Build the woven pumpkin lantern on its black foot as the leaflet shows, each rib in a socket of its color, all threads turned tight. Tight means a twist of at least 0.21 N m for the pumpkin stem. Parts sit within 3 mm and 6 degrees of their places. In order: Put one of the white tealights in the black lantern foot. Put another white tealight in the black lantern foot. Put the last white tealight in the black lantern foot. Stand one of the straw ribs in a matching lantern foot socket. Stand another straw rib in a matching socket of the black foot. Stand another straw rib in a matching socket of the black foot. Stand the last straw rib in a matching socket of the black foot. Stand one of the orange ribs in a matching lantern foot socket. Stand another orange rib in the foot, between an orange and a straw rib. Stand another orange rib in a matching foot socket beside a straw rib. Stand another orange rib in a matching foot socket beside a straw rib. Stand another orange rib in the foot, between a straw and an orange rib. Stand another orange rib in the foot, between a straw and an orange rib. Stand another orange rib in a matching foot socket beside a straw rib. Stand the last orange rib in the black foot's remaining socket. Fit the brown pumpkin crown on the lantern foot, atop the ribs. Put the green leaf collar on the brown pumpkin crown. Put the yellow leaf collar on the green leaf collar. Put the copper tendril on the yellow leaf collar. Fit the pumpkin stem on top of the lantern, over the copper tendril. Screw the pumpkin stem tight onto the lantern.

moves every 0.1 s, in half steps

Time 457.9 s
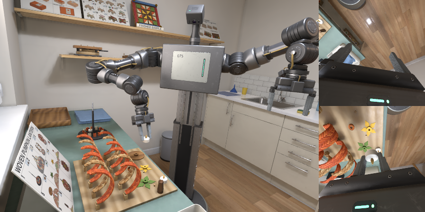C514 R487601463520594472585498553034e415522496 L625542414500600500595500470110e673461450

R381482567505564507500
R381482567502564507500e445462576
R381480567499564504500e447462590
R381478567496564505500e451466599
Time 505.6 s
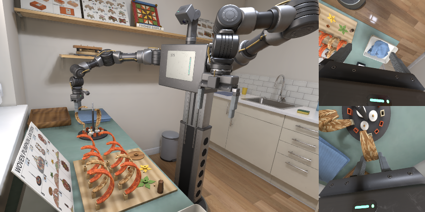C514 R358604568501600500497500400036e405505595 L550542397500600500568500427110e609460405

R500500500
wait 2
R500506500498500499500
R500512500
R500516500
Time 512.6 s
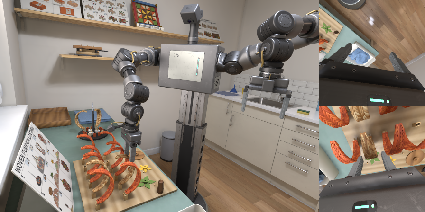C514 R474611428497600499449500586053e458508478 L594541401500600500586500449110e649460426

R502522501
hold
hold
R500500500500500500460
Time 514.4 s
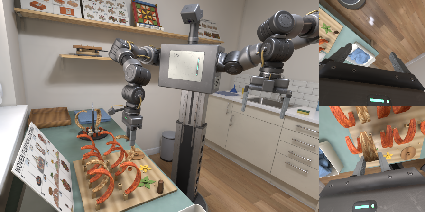C514 R474588428497600498449500586036e453494479 L594541401500600500586500450110e649460426

R496364505e485402519
R480376525501502498500e467408533
R461400550e445420548
R436444579
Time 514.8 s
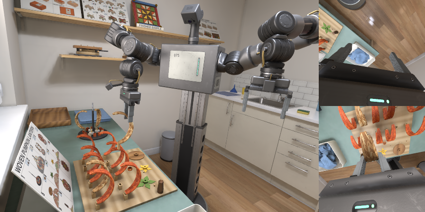C514 R469565434497600498450500586036e446476485 L595542401500600500586500450110e649460426

R419480600501502498500
R411502611
R410504612504502498500
R412504609504502498500
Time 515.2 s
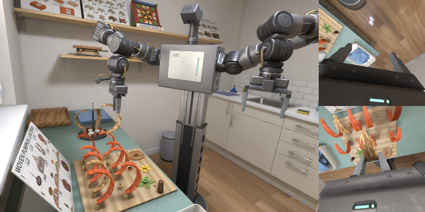C514 R451564456498600499451500587036e425473502 L594541401500600500586500449110e649460426

R414504610e417498605
R414504610501502498500e427494613
R414502610e434500616
R419502604503502500500e444504614
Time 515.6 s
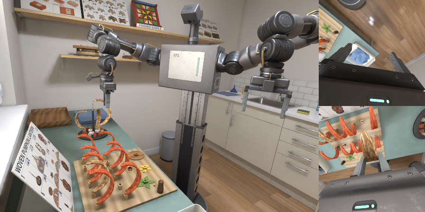C514 R434565477499600499452500588036e409473525 L594541401500600500586500450110e649460426

R423502595503502500500
R442502574
R459502552502502501500
R480500525
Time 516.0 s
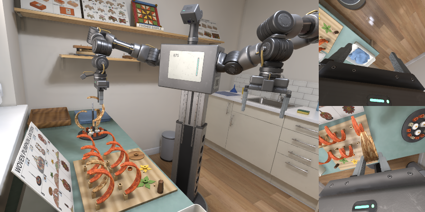C514 R422565491499600500453500588036e402475543 L594541402500600500586500450110e649460426

R494500508
hold
hold
hold
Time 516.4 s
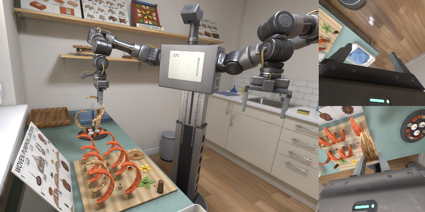C514 R422565491499600500453499588036e402475544 L594541401500600500586500450110e649460426

B500500493
B500500480
R499500502 L497500500 B500500464
B500500450
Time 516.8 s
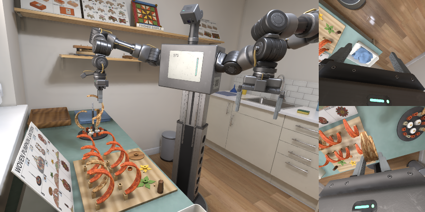C514 R419565501499600501459499591036e402475552 L584542399500600500583500444110e642460422

R496502505 L493498502 B500500438
R496500505 B500500430
R499500504 B500500424
L500498500 B500500423
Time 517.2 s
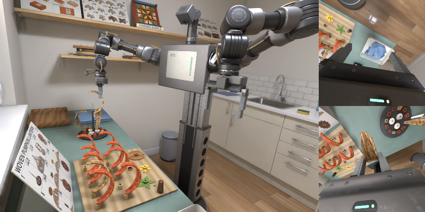C514 R411566530499600501478499598036e405475582 L553541396500600500570500428110e616460407

B500500425
B500500428
B500500436
B500500445
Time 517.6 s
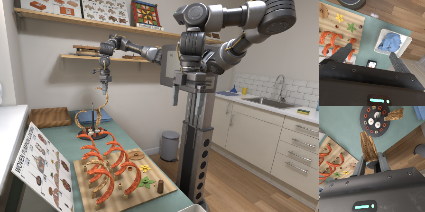C514 R411566559499600501498499600036e415475612 L523541400500600500554500416110e585460398

L503500500 B500500460
R501498498 B500500474
R501498496 L505502497 B500500488
R501498493 L505502497
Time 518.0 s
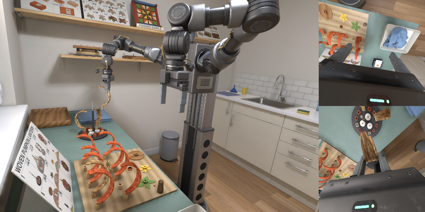C514 R412566568499600501505499600036e421475624 L513541403500600500548500413110e573460396

hold
hold
R500500503
hold
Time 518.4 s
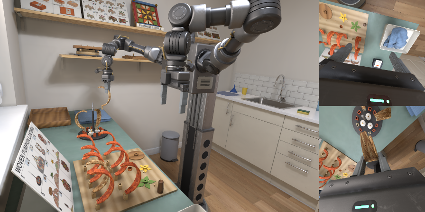C514 R412565568499600501505499600036e421475623 L514541402500600500549500413110e573460396

hold
hold
hold
R499518494
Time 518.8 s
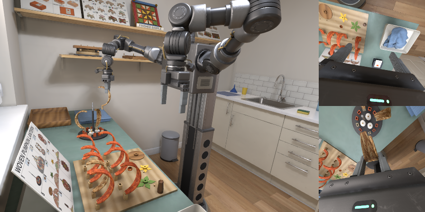C514 R412566568499600501505499600036e421475623 L514541402500600500549500413110e573460396

R496542492503498500500
R496572492
R498590496
R500600500
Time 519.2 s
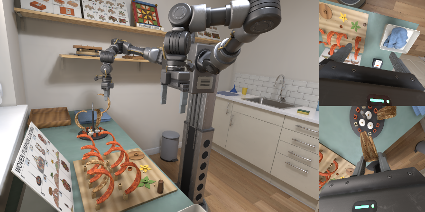C514 R411581566500600503504497600036e418483619 L514541402500600500549500413110e573460396

R500600503e488558486
R502590501e491552485
R502578501e494546482
R500558500e496536489
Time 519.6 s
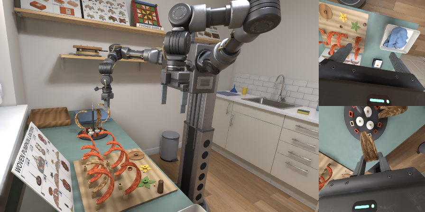C514 R411599566500600502504498600036e416494615 L514541402500600500549500413110e573461396

R500542500
R500526500
R502516501
R500508500
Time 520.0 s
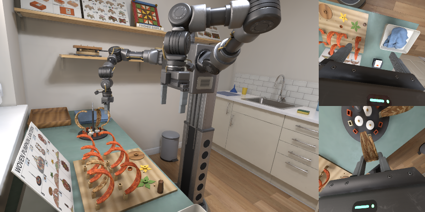C514 R411604566499600502504498600036e415498614 L514541402500600500549500413110e573461396

hold
hold
hold
R503506500
R503512500500502503500
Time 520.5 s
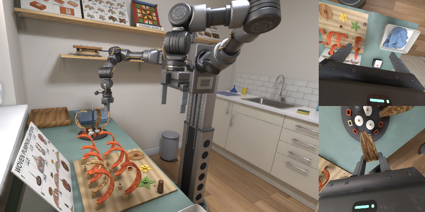C514 R411605566499600502504498600036e415499614 L514541402500600500549500413110e573461396

R503516500
R500516500
R500518500
R500522500e502526504
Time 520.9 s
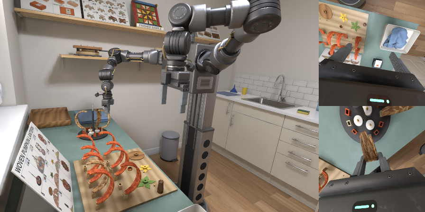C514 R412609566498600502504498600036e415501613 L514541402500600500549500413110e573461396

R500526500e503536505
R500528500
R502520501
hold
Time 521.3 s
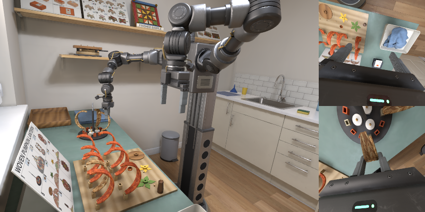C514 R412613566498600502505498600036e416507613 L514541402500600500549500413110e573460396

hold
hold
R499502502500500500510
R499502502500500500504
hold
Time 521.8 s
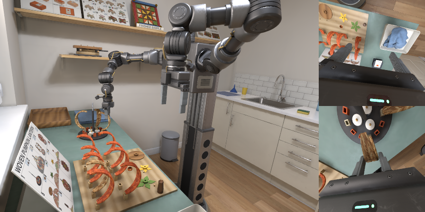C514 R412613566498600502505498600045e416507613 L514541402500600500549500413110e573460396

hold
R501496498
R501478498
R500456500
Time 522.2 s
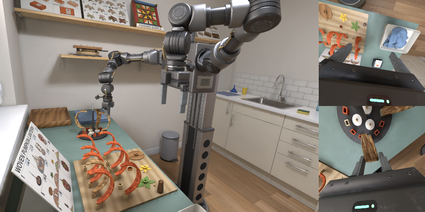C514 R412612566498600502504498600040e416506614 L514541402500600500549500413110e573460396

R498436499
R496426492
R486432459
R472448422500502500513
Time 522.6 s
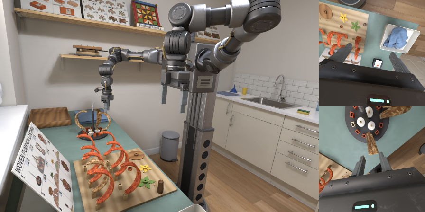C514 R410598563498600502505498600040e415498614 L514541403500600500549500413110e573460396

R463474392e487482396
R457492380500504500500e491494381
R457504377500504500500e498506376
R457502380499504502500
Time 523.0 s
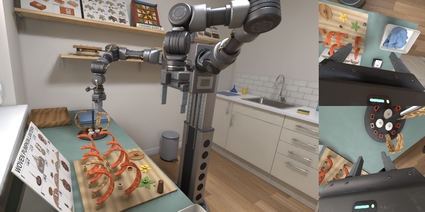C514 R402595540498600502507498600053e414496591 L514541402500600500549500413110e573460396

R459504381499504502500
R457502383
R461504388499504502500
R463504398
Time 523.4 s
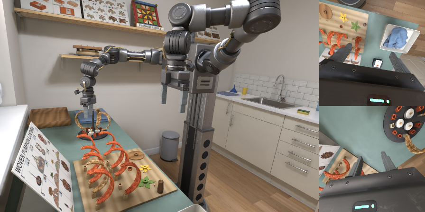C514 R395596519498600502509499600053e419500565 L514541402500600500549500413110e573460396

R472504419499502502500
R479502446498502503500
R489502476
R493500492
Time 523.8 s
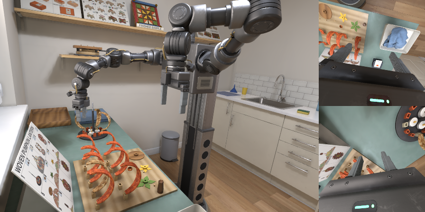C514 R390596503497600501511500599053e427504549 L514542402500600500549500413110e573461396

hold
hold
hold
B500500506
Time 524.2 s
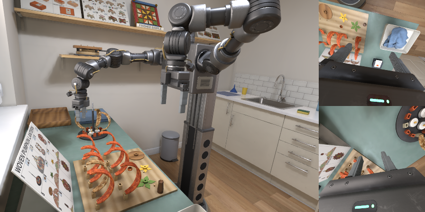C514 R390596503497600500511500599053e427504549 L514541402500600500549500413110e573461396

B500500518
B500500532
R502498497 L504500498 B500500545
B500500556
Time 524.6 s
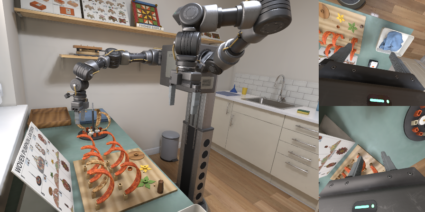C514 R393596494497600500505500600053e428504539 L522541400500600500554500416110e585461398

R504498495 L507500498 B500500566
L506500499 B500500572
R503500500500498500500 B500500577
B500500580
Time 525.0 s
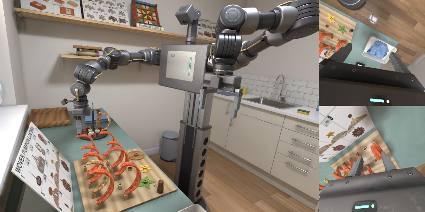C514 R409596458497600500483500598053e433504513 L557542396500600500571500429110e616461407

B500500580
B500500578
B500500572
B500500566
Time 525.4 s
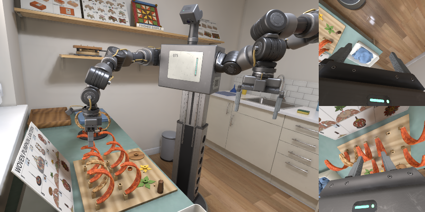C514 R433596428497600499461500592053e444504486 L591542400500600500585500447110e645461424

B500500556
L496498502 B500500547
R496500502 B500500534
R496500502 B500500520
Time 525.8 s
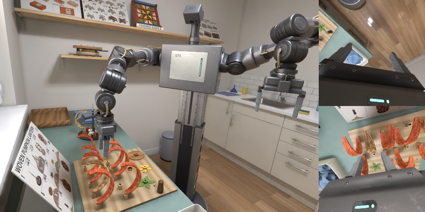C514 R451596413497600499448500586053e453504471 L611541407500600500591500459110e662461437

L496500499
R495500503500502500500 L493498499
hold
hold
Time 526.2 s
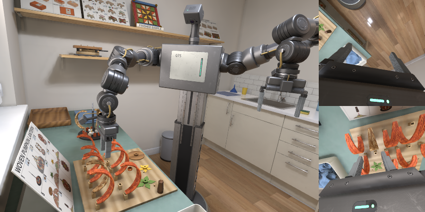C514 R452596411497600499448500585053e454504470 L612541407500600500592500460110e663461439

hold
hold
R492520507500502500500
R485544513
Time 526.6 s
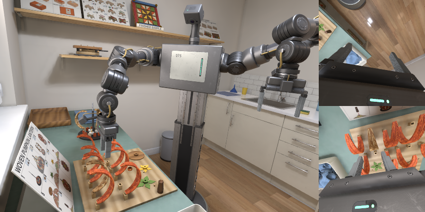C514 R452597412497600498448500586053e453505470 L612541407500600500592500460110e663461439

R485566513
R492570504
R500562500
R501546498
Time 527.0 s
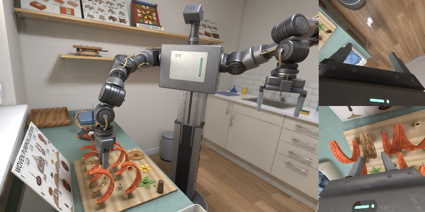C514 R449611413497600499449500586053e456515471 L611541407500600500592500460110e663461439

R503522500
hold
R499500502498502499500
R499500502498502499460
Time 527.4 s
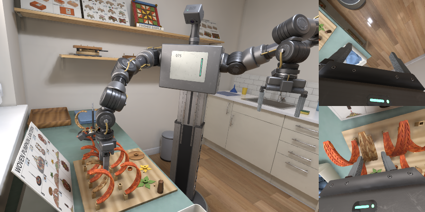C514 R450614413497600499449500586053e457517471 L612541407500600500592500460110e663461439

R500500500500500500460
R500500500500500500460
R500500500500500500460
R500500500
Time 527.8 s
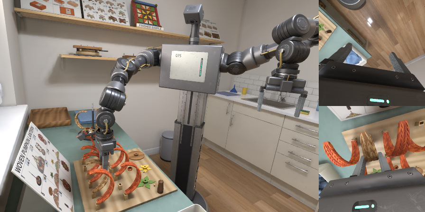C514 R450614413497600498450500586036e457517471 L612541407500600500592500460110e663461439

hold
hold
hold
hold
R500480500
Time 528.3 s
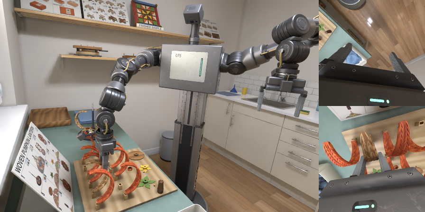C514 R450614413497600498449500586036e457518471 L612541407500600500592500460110e663461439

R500458500
R500434500
R502422501
R499400502
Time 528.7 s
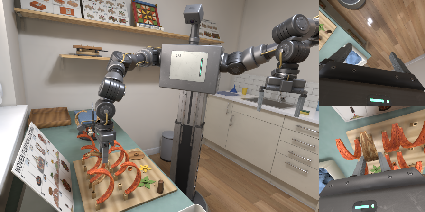C514 R450602413497600498449500586036e451508472 L612541407500600500592500460110e663461439

R500380500
R500366500
R496362505501504498500e489400511
R476380527501530498500e467402530
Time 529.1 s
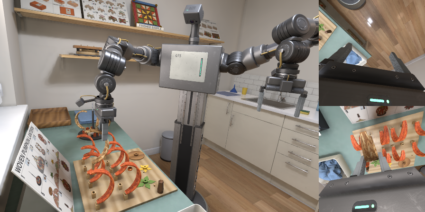C514 R449576413497600498450501587036e446490474 L612541407500600500592500460110e663461439

R452408554501560498500e441416550
R427448580500588497500e412444571
R413484595501606496500e403470582
R405504601501614496500e402494586
